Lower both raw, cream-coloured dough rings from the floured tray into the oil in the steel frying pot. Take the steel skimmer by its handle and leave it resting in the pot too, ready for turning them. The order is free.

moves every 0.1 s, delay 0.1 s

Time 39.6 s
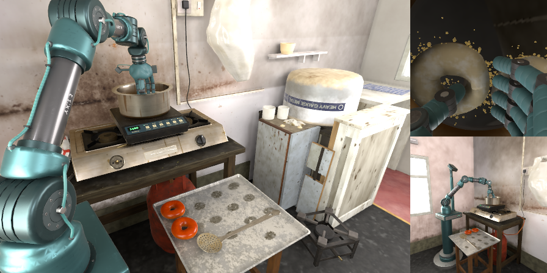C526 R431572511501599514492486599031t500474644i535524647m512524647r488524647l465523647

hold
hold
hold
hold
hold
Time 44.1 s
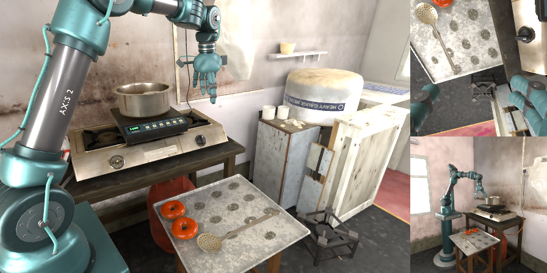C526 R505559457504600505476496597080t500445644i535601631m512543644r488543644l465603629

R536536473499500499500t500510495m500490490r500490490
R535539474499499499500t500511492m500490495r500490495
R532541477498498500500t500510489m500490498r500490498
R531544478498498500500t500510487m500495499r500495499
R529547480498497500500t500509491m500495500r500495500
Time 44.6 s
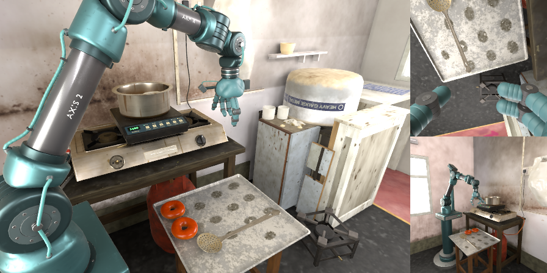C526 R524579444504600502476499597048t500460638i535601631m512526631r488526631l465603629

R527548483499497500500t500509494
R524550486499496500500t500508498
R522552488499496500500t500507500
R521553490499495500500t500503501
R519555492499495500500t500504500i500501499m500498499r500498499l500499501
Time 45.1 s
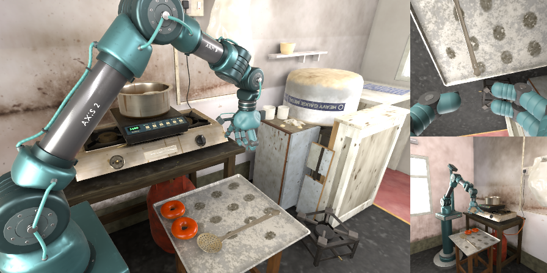C526 R536601436503600500470501595031t500472627i535601631m512521631r488521631l465603629

R517554494499494499500t500501501i500502498m500499500r500499500l500500499
R516556495499494500500t500501500
R515555496499494500500t500504499i500501499m500497499r500497499l500499500
R514556496499494500500t500503500i500503497m500501500r500501500l500502498
R512557497499494500500i500503497m500501500r500501500l500502498
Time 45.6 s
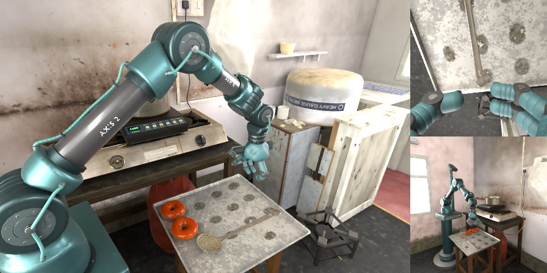C526 R547632432503600498460503592026t500475628i535600631m512520630r488519630l465599632

R511557497499493500500l500502498
R508557498499493500500
R505557499499493500500l500505495
R502551500499493500500
R501540500500494500500
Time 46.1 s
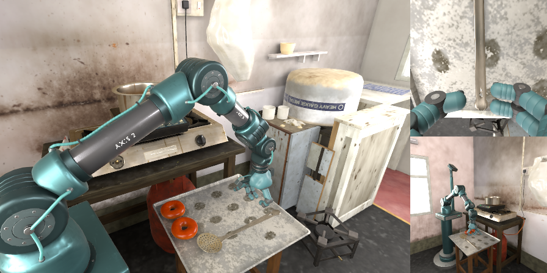C526 R552662431502600496450504586025t500477629i535600631m512520630r488520630l465597634

R501524500500496500500
R500510500
R500502500
hold
hold
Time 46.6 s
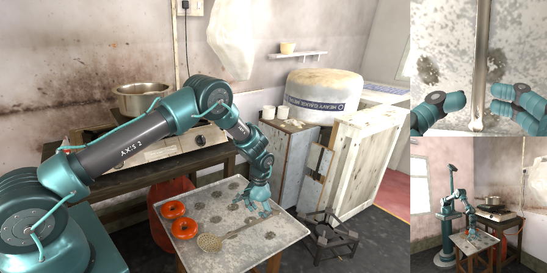C526 R552674431502600496444505583025t500477629i535600631m512520630r488520630l465598633

R498509499t500498500m500502501r500502501
R496518498r500503501
R495527497m500502500r500502500
R496527498
R498522499
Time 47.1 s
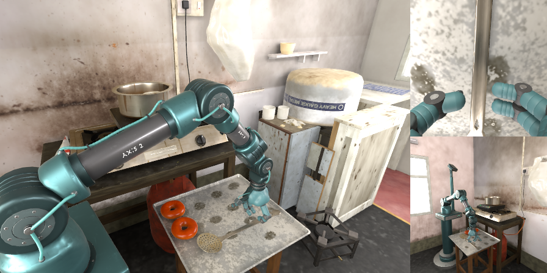C526 R551678430502600496444505583028t500476629i535600631m512522631r488522631l465598633

R499514500t500499500
R500510500
R499511500t500503500i500502498m500498500r500498500
R499510500t500505500m500495500r500495500
Rt500505500
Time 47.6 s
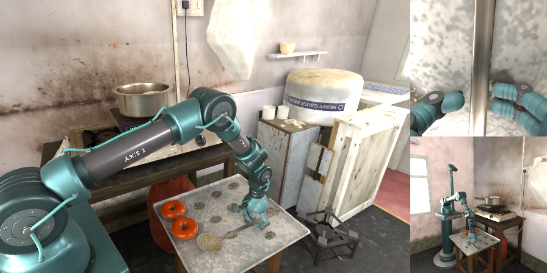C526 R550686430502600498444502583028t500476628i535602630m512522630r488522630l465600631

Rt500504500m500496501r500496501
Rm500496501r500496501
Rt500503500m500496501r500496501
Rt500503500m500496501r500496501
Rt500504501m500496501r500496501
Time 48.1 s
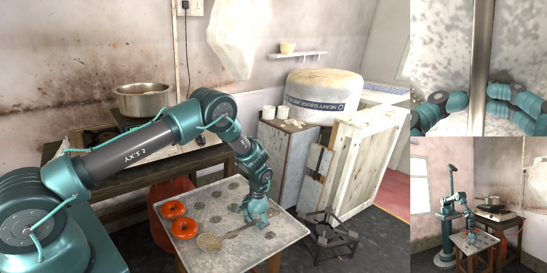C526 R551687430501600499444501583018t500480628i535602630m512516630r488516630l465600631

Rt500499500m500501500r500496500
Rt500501499m500499500r500499500l500502498
Rt500503498i500498502m500498499r500498499l500499500
Ri500495504l500496503
Ri500493506r500497499l500494505
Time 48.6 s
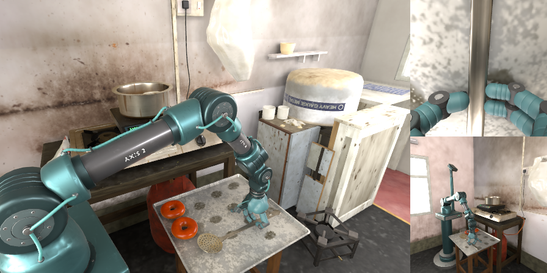C526 R551687430501600499444501583016t500481628i535602630m512515630r488514630l465600631

Rl500493505
hold
Ri500492507l500493506
hold
hold
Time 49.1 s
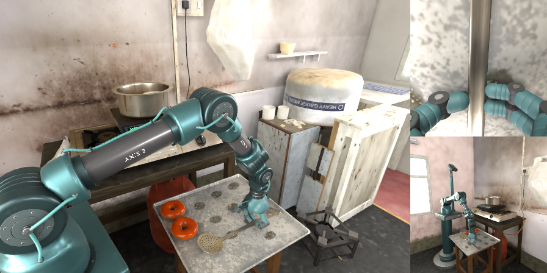C526 R550687430501600500444500583015t500481628i535600631m512515630r488514630l465598633

R500509498501503502500
R500509497506505505500
R500509497505504504500
R499508498i500495504m500497499l500497502
R498505499
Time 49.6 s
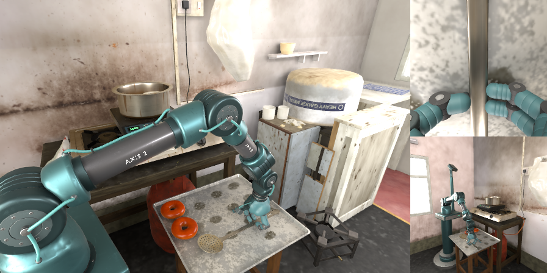C526 R551687430496600508448491585015t500482626i535594637m512516630r488515630l465593638

R498502499
R498500498
R499499498
R500497499
R500495499
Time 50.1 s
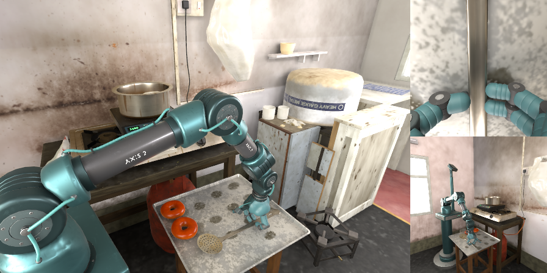C526 R550686430496600507448492585015t500482627i535591638m512515630r488514630l465590639

R500493500t500503499r500498499
R500491500
R500486500
R500482500
R501476500
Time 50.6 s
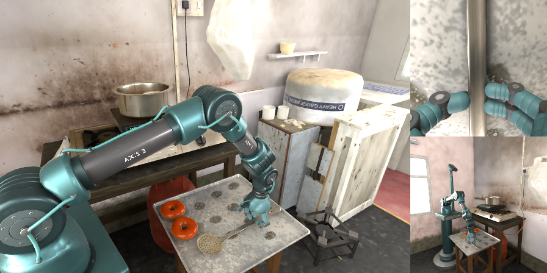C526 R550683430496600507448492585014t500481628i535591639m512514630r488514630l465588640

R500475500
R500483500
hold
R500499500
hold
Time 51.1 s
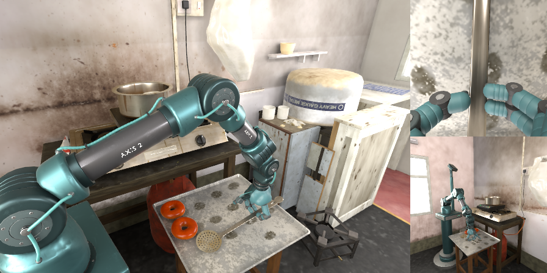C526 R550674430496600507448492585014t500482628i535591639m512513629r488514631l465588640

hold
R500510500499500500500
R500521500497500499500
R499526501496500499500
R499523501497500498500t500504498m500499500r500497500
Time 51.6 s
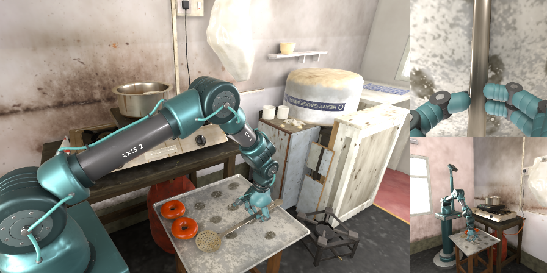C526 R550677430497600505448494585013t500482628i535591639m512513629r488514631l465588640

R500518500498500498500
R500513500498500499500t500502500i500501499r500497499l500504497
Rt500497501i500503497m500503501r500502499l500507495
R500503500t500491502i500509493m500510501r500510500
Rt500487502i500510492m500514502r500514500l500509493
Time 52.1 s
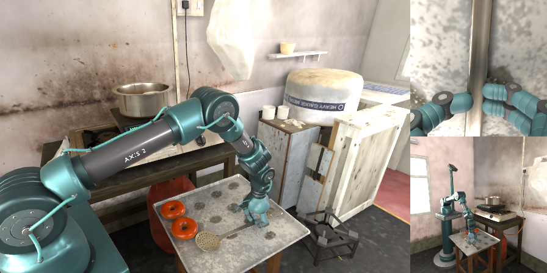C526 R550685430498600502448498585009t500484627i535591638m512512629r488512631l465590639

Rt500488501i500509493m500513501r500513499l500508494
Rm500510501r500510499l500508494
Rm500508501
Rt500497501l500504496
Rr500501498l500504496
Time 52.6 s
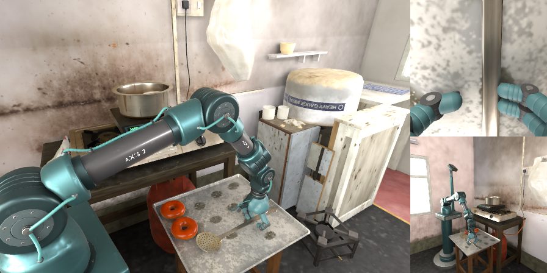C526 R550686430498600501448498585038t500472627i535602629m512528630r488530631l465599632

Rt500499501r500499498
Rm500501502r500498498l500503498
Rr500497498
Rm500500502r500496498l500504497
Rr500495498l500502498
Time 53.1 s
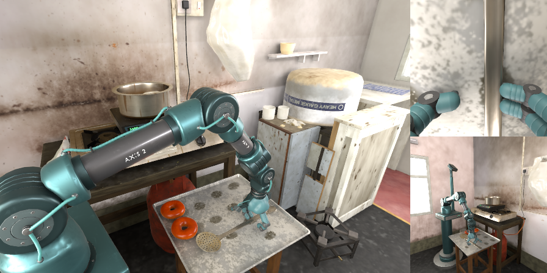C526 R550686430499600501448498585041t500470628i535603629m512529630r488531631l465600631

Rm500500503r500495498
Rr500495498l500501499
Rm500501503
Rm500499499r500500501l500503497
R500495500m500498498l500502498
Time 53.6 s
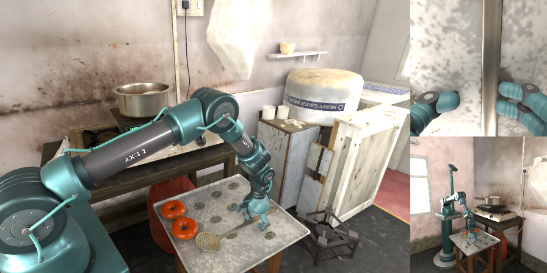C526 R550686430499600501448498585039t500470629i535603629m512529632r488525629l465601631

R500487500t500502499i500499501m500496498r500499500l500501499
R500480500t500501500i500500499m500498500r500499501l500502498
R499479500t500504500m500495500r500496500
R500483500t500505500m500495500r500495500
Ri500502498r500496500
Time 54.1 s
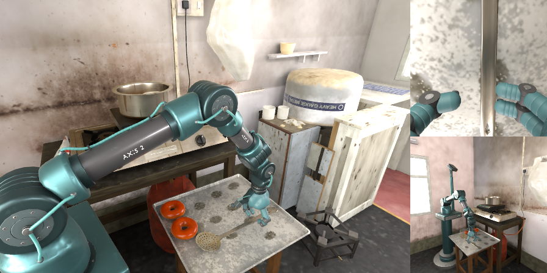C526 R550679430499600501448498585035t500472628i535600631m512525631r488525631l465600631

Rt500504500
Rt500501499m500498499r500498499
Rt500506497i500501499m500493498r500494498l500499500
R499501500t500498499i500504496m500503500r500503500l500503497
R497505504498498498500t500497500i500504496l500503498
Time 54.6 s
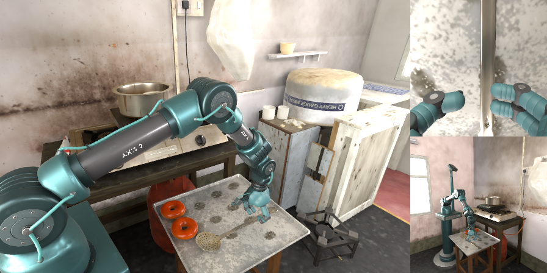C526 R550677430499600501448498585025t500476628i535599633m512519630r488519630l465599632

R496510507497496497500i500504496l500503498
R495517509496496498500l500504497
R497520506497497499500
R497519504498498499500
R499513500
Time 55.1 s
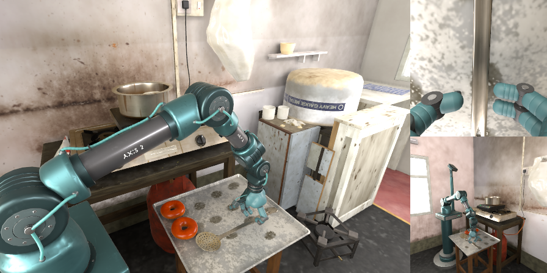C526 R549682432501600497444503583031t500474628i535598633m512523630r488523630l465601630

R500510500i500504497
R500511500t500503500i500504497m500499500r500499500
Rt500506500m500495500r500495500
R499508500m500496501r500496501
Rm500496501
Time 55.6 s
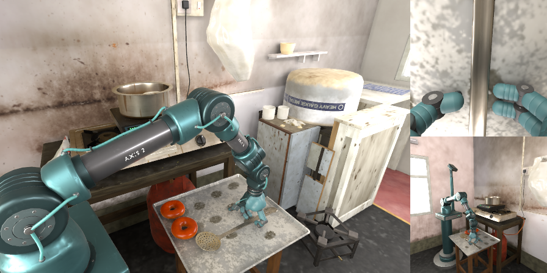C526 R549687433501600498443502582028t500476628i535602630m512522629r488522629l465603628

Rm500496501r500497501
Rr500497501
Rt500503500m500496501r500497501
Rm500496501r500497501
Rt500504500r500497501
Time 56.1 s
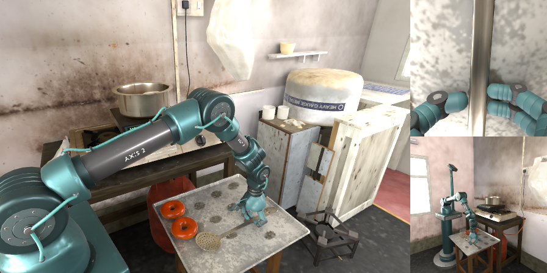C526 R549687433501600498442502582019t500479628i535602630m512516629r488517629l465603628

Rt500499500m500501501r500497501
Rr500496501
hold
Rt500501500m500500501r500501501l500498502
Rt500504499i500498502m500499500r500499500l500494505
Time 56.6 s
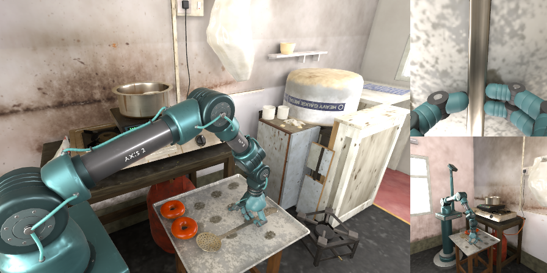C526 R549687433501600498442502582016t500480628i535602630m512515629r488513629l465603628

Ri500494505
Ri500492506m500498500l500494505
Ri500492506l500494505
Ri500494505
Rl500494505
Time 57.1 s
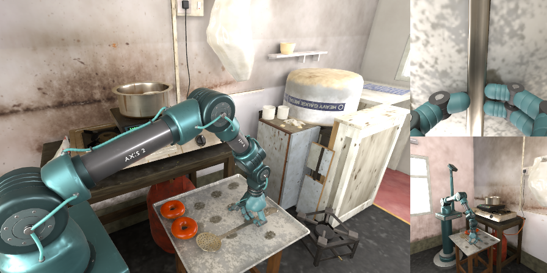C526 R549687433500600499442501582014t500481627i535601631m512514629r488513629l465602629

hold
R499507499500502500500t500503499
R499508498506504503500r500499500
R499508498508505504500t500503500i500496503l500494505
R499508498i500498501m500498500l500495504
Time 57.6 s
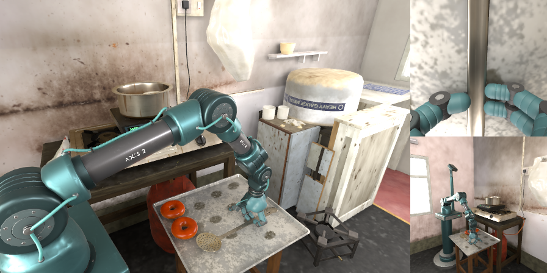C526 R549687433498600503444496583014t500482626i535599633m512514629r488514629l465599632

R498506499l500497502
R497503500i500499501l500499500
R498501500i500499501
R498499500
R499497499
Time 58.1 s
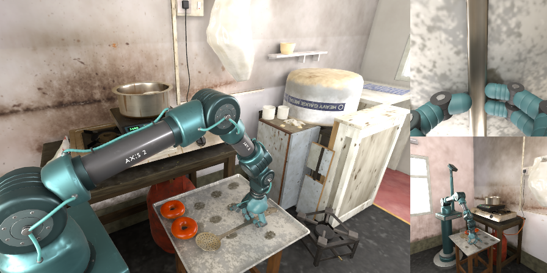C526 R549687433496600507446492584013t500483626i535596635m512514630r488514630l465594635

R499496499
R500496499
Rt500503499m500498499r500497500l500501500
hold
hold
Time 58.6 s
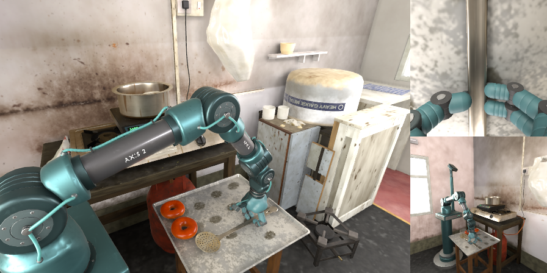C526 R548685433496600507446492584013t500483628i535595635m512514630r488514630l465595635

R500496500
R500491500r500498499l500499501
R500485500t500503498i500499501l500498501
R500482500500500501500i500498501l500498502
R501477501i500497502r500498500l500497502
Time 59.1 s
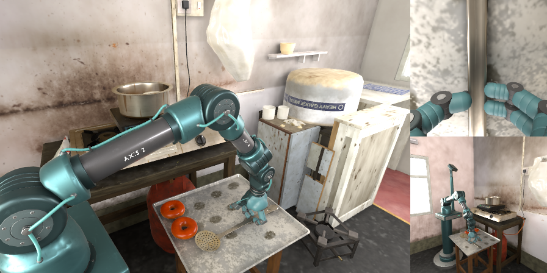C526 R548682433496600507447492584012t500483628i535595635m512514631r488513630l465595635

R500476500i500497502l500497502
R500482500i500496502l500499501
Ri500496503l500497502
Ri500496503l500498501
Ri500496502l500499500
